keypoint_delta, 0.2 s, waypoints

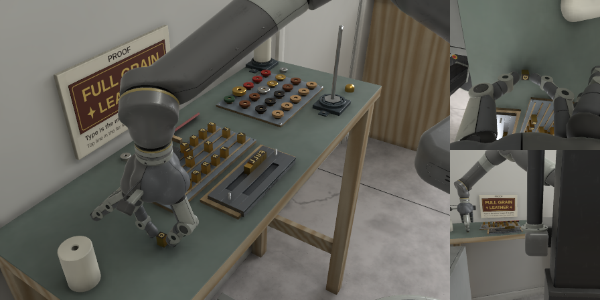R -135 598 604, -5 100 2, -89 -5 45, 21, tips 0 -23 176, 30 124 157, 0 21 178, -30 125 157. Base. Camera 631, -2 57 82, 100 3 0

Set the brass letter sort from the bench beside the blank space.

R500503500495500502503501498t500500500i500501500m500501500r500500500
